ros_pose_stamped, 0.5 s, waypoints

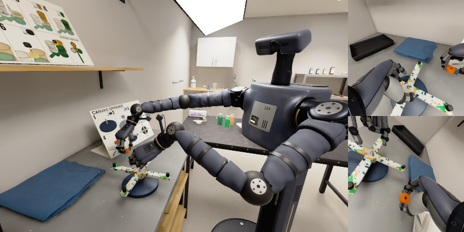R 707 -263 89, -1 0 -100, 75 66 -1, 25, tips 15 27 124, 24 66 125, 6 68 125, -10 43 56, -22 42 51. L 651 -78 124, 13 -50 -85, -97 -25 0, 39, tips 15 -10 124, 15 -83 126, 6 -44 74, -10 -40 66, -22 -39 60. Camera 694 555 512, -28 -92 -28, -96 28 2
right_pose: {position: {x: 0.7067, y: -0.2633, z: 0.0889}, orientation: {x: -0.414, y: -0.910, z: 0.004, w: 0.004}}
right_gripper: {position: 0.0254}
right_thumb: {thumb_x: 0.0151, thumb_y: 0.0266, thumb_z: 0.1240}
right_index: {index_x: 0.0237, index_y: 0.0661, index_z: 0.1250}
right_middle: {middle_x: 0.0063, middle_y: 0.0679, middle_z: 0.1253}
right_ring: {ring_x: -0.0100, ring_y: 0.0429, ring_z: 0.0560}
right_little: {little_x: -0.0218, little_y: 0.0417, little_z: 0.0510}
left_pose: {position: {x: 0.6510, y: -0.0778, z: 0.1245}, orientation: {x: 0.762, y: -0.589, z: 0.214, w: 0.166}}
left_gripper: {position: 0.0385}
left_thumb: {thumb_x: 0.0153, thumb_y: -0.0098, thumb_z: 0.1240}
left_index: {index_x: 0.0153, index_y: -0.0831, index_z: 0.1257}
left_middle: {middle_x: 0.0060, middle_y: -0.0436, middle_z: 0.0742}
left_ring: {ring_x: -0.0099, ring_y: -0.0401, ring_z: 0.0663}
left_little: {little_x: -0.0216, little_y: -0.0392, little_z: 0.0598}

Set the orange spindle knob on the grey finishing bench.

right_pose: {position: {x: 0.7083, y: -0.2725, z: 0.0204}, orientation: {x: -0.455, y: -0.891, z: 0.002, w: -0.001}}
right_gripper: {position: 0.0103}
right_thumb: {thumb_x: 0.0168, thumb_y: 0.0428, thumb_z: 0.1200}
right_index: {index_x: 0.0223, index_y: 0.0589, index_z: 0.1229}
right_middle: {middle_x: 0.0065, middle_y: 0.0598, middle_z: 0.1222}
right_ring: {ring_x: -0.0102, ring_y: 0.0432, ring_z: 0.0558}
right_little: {little_x: -0.0213, little_y: 0.0409, little_z: 0.0512}
left_pose: {position: {x: 0.6510, y: -0.0773, z: 0.1243}, orientation: {x: 0.762, y: -0.589, z: 0.213, w: 0.167}}
left_index: {index_x: 0.0154, index_y: -0.0834, index_z: 0.1257}
left_middle: {middle_x: 0.0060, middle_y: -0.0436, middle_z: 0.0736}
left_ring: {ring_x: -0.0098, ring_y: -0.0402, ring_z: 0.0667}
left_little: {little_x: -0.0214, little_y: -0.0388, little_z: 0.0592}
